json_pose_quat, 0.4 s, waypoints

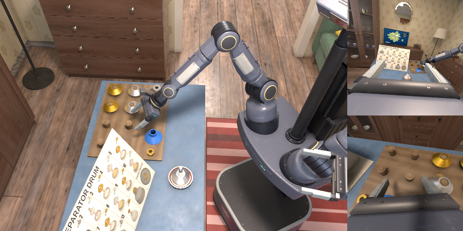R 612 -344 77, 72 -13 -69, -17 -99 0, 91. L 300 288 412, 77 -64 -7, -63 -77 8, 110. Base. Camera 816 534 1213, -25 -57 -78, -91 41 0
{"right": {"position": [0.612, -0.344, 0.077], "rotation": [0.035, 0.915, -0.078, 0.394], "gripper": 0.091}, "left": {"position": [0.300, 0.288, 0.412], "rotation": [0.259, 0.697, -0.220, 0.631], "gripper": 0.110}, "base": [0.000, 0.000, 0.000]}

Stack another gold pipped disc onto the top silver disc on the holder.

{"right": {"position": [0.669, -0.498, 0.076], "rotation": [0.092, 0.895, -0.203, 0.386]}, "left": {"position": [0.300, 0.287, 0.412]}}
